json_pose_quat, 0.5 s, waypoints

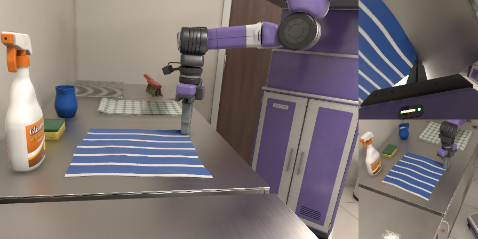R 647 -207 916, 0 0 -100, -96 -29 0, 2. Camera 1330 208 1182, -81 -52 -28, -56 83 8
{"arm": {"position": [0.647, -0.207, 0.916], "rotation": [0.000, 0.802, -0.597, 0.000], "gripper": 0.002}}

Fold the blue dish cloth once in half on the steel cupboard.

{"arm": {"position": [0.729, -0.201, 0.976], "rotation": [0.036, 0.864, -0.502, -0.010], "gripper": 0.003}}
